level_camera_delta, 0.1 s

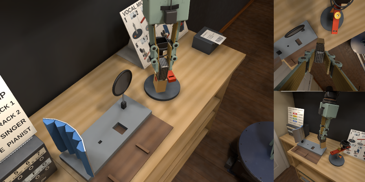R 90 584 647, 3 99 -14, 98 0 21, 33. Base. Camera 1711, 0 75 66, 100 0 0

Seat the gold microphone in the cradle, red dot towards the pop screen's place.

R542473539503525499467 B500500500
